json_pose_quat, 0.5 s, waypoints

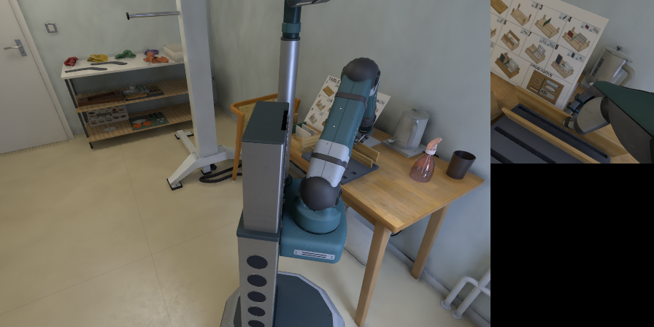R 274 582 837, -24 27 -93, 75 66 0, 1, tips 15 39 124, 23 55 125, 6 55 125. Base. Camera -33 -621 1475, -16 82 -56, 98 18 -2
{"arm": {"position": [0.274, 0.582, 0.837], "rotation": [0.167, -0.404, -0.896, -0.075], "gripper": 0.001, "thumb": [0.015, 0.039, 0.124], "index": [0.023, 0.055, 0.125], "middle": [0.006, 0.055, 0.125]}, "base": [0.000, 0.000, 0.000]}

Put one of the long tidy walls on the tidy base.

{"arm": {"position": [0.273, 0.582, 0.900], "rotation": [0.166, -0.405, -0.896, -0.075], "gripper": 0.000, "thumb": [0.017, 0.057, 0.117], "index": [0.022, 0.046, 0.121], "middle": [0.005, 0.046, 0.121]}}
